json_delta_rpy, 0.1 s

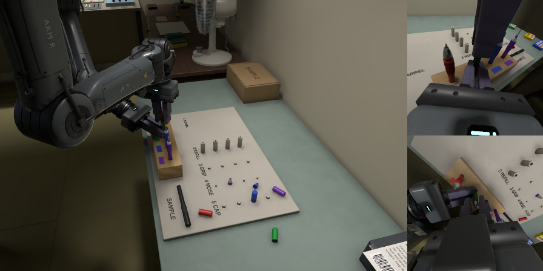R 209 38 914, 0 0 -100, 87 -49 0, 19. L 202 43 859, 76 -55 -34, -58 -81 0, 11. Base. Camera 176 -724 1409, 17 78 -60, 98 -20 0

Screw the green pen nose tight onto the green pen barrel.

{"right": {"rotation": {"roll": 0.1, "pitch": -0.2, "yaw": 12.4}}, "left": {"grip": 0.00}}
